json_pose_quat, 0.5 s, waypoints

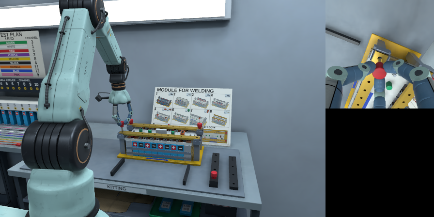R 470 76 173, -1 0 -100, 99 -13 -1, 15, tips 0 -16 146, 13 7 146, -14 8 146. Base. Camera -453 -362 526, 93 24 -28, 25 -97 -3
{"arm": {"position": [0.470, 0.076, 0.173], "rotation": [0.003, -0.752, -0.659, 0.005], "gripper": 0.015, "thumb": [0.000, -0.016, 0.146], "index": [0.013, 0.007, 0.146], "middle": [-0.014, 0.008, 0.146]}, "base": [0.000, 0.000, 0.000]}

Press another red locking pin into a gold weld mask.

{"arm": {"position": [0.470, 0.076, 0.160], "gripper": 0.000, "thumb": [0.000, 0.002, 0.137], "index": [-0.007, -0.006, 0.133], "middle": [0.006, -0.004, 0.133]}}
